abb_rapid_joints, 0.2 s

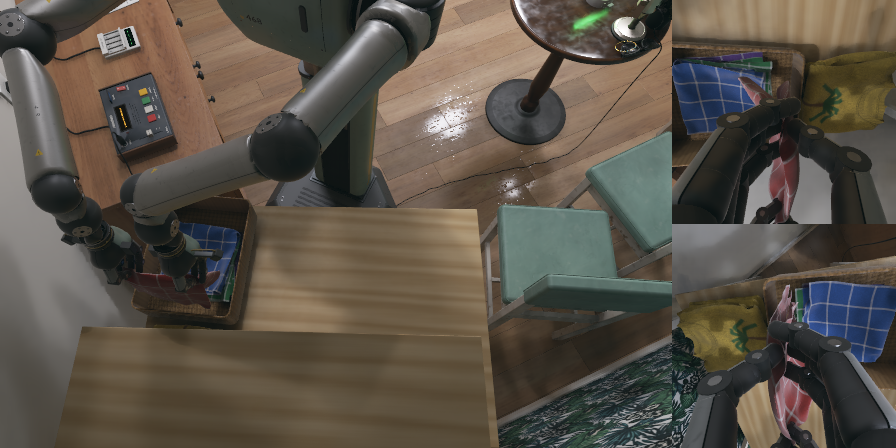R joints 90 25 -108 74 -66 0 -59, 650 -164 1001, 14 4 -99, -93 -33 -15, 1, tips 0 -9 143, 23 -4 145, 0 9 147, -23 3 145. L joints 98 -4 -122 70 -62 10 5, 599 -22 1000, 13 5 -99, 94 32 14, 0, tips 0 11 144, 23 5 144, 0 -7 148, -23 1 145. Torso joints 883. Base. Camera 702 418 2008, -33 -19 -93, -44 90 -3
T_ROB_R: MoveAbsJ [90.3,25.0,-107.7,74.1,-66.1,0.1,-59.1], vmax, fine, tool0;
T_ROB_R: g_MoveTo 1.0;
T_ROB_R: Set_thumb [0.0,-9.3,143.0];
T_ROB_R: Set_index [23.0,-4.4,144.5];
T_ROB_R: Set_middle [0.0,9.4,147.3];
T_ROB_R: Set_ring [-23.0,2.6,145.5];
T_ROB_L: MoveAbsJ [97.6,-4.5,-122.3,69.8,-62.2,9.8,5.2], vmax, fine, tool0;
T_ROB_L: g_MoveTo 0.5;
T_ROB_L: Set_thumb [0.0,11.1,143.8];
T_ROB_L: Set_index [23.0,5.2,143.6];
T_ROB_L: Set_middle [0.0,-7.1,147.5];
T_ROB_L: Set_ring [-23.0,1.0,145.0];
Set_torso [882.6];
Set_base [0.0,0.0,0.0];

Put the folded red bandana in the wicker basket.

T_ROB_R: MoveAbsJ [89.1,22.5,-108.3,69.3,-64.9,0.9,-61.0], vmax, fine, tool0;
T_ROB_R: g_MoveTo 0.0;
T_ROB_R: Set_thumb [0.0,-3.3,140.0];
T_ROB_R: Set_index [23.0,-6.1,144.0];
T_ROB_R: Set_middle [0.0,1.3,144.0];
T_ROB_R: Set_ring [-23.0,-0.7,143.9];
T_ROB_L: MoveAbsJ [96.1,-5.1,-123.5,66.3,-61.1,10.3,3.2], vmax, fine, tool0;
T_ROB_L: g_MoveTo 0.0;
T_ROB_L: Set_thumb [0.0,3.1,140.3];
T_ROB_L: Set_index [23.0,5.0,143.6];
T_ROB_L: Set_middle [0.0,1.1,143.5];
T_ROB_L: Set_ring [-23.0,3.4,143.8];
Set_base [0.0,-0.2,0.0];
